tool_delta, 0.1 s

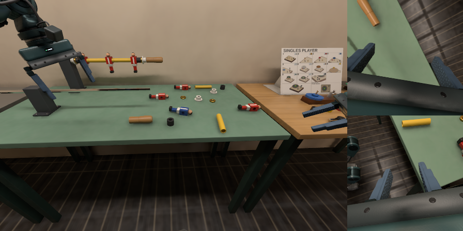R 451 252 353, -73 62 29, 18 -24 95, 51. L -319 154 404, 22 98 4, -63 17 -76, 110. Base. Head 4 33. Camera 373, 0 55 84, 100 0 0

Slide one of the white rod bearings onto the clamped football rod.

R500500500500500500500 B502501501 E500499
